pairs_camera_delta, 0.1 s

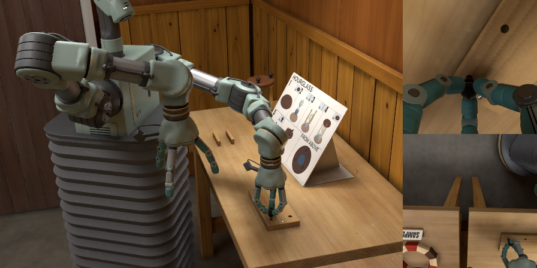R -47 95 1219, 6 91 42, 29 -42 86, 142, tips 0 -82 147, 71 41 147, -71 41 147. L 207 224 1531, 6 91 42, 29 -41 86, 12, tips 0 13 146, 13 -7 145, -12 -7 146. Base. Camera 1710, -6 -91 -42

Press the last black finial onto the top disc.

R: position x=+0 y=+0 z=+0 | L: position x=-2 y=-36 z=+25 rotation rx=+0.0 ry=-0.1 rz=+0.1 grip=-12 thumb thumb_x=+0 thumb_y=-17 thumb_z=-9 index index_x=-22 index_y=+11 index_z=-14 middle middle_x=+22 middle_y=+13 middle_z=-15 | base forward=+0 left=+0 turn_left=+0.0
